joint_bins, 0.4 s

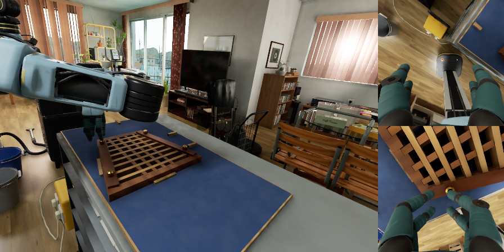R joints 63 61 -70 131 -102 96 37, 359 -201 72, 0 -2 -100, -87 -49 1, 22, tips 18 -19 131, 19 19 130, -19 19 131, -19 -19 131. L joints 118 47 -93 115 -65 98 -20, 384 144 263, 0 0 -100, 0 -100 0, 112, tips 19 66 131, 19 -66 131, -19 -66 131, -19 66 131. Torso joints 703. Base. Camera -172 -666 372, 91 21 -35, 25 -97 8

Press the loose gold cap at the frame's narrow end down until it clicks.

135 128 135 132 139 137 131 74 128 123 128 128 134 129 128 133 128 128 122 128 129 129 129 130 129 128 129 255 128 128 128 128 128 128 128 128 128 128 128 128 128 128 128 128
